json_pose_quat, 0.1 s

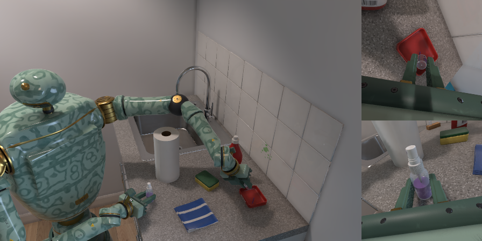R 350 188 31, -2 97 -25, 100 2 1, 29. L 653 447 78, 35 46 -81, 89 10 44, 18. Base. Camera 993 -401 909, -54 67 -51, 78 63 0
{"right": {"position": [0.350, 0.188, 0.031], "rotation": [0.435, -0.552, -0.567, -0.429], "gripper": 0.029}, "left": {"position": [0.653, 0.447, 0.078], "rotation": [0.008, -0.599, -0.740, -0.306], "gripper": 0.018}, "base": [0.000, 0.000, 0.000]}

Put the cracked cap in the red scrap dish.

{"right": {"rotation": [0.434, -0.553, -0.568, -0.429], "gripper": 0.000}, "left": {"position": [0.653, 0.448, 0.077], "rotation": [0.010, -0.606, -0.734, -0.305], "gripper": 0.010}}
